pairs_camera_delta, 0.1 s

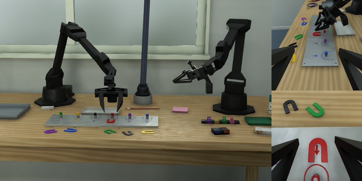R -112 88 1842, 1 85 -53, -100 1 0, 54. L 178 -40 1819, -91 42 7, 4 -8 100, 66. Camera 562, 0 -97 -23

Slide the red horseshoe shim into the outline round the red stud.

R: position x=+0 y=+7 z=+3 rotation rx=+1.0 ry=+2.3 rz=+1.4 | L: position x=+0 y=+0 z=+0 rotation rx=+0.0 ry=+0.0 rz=-0.1
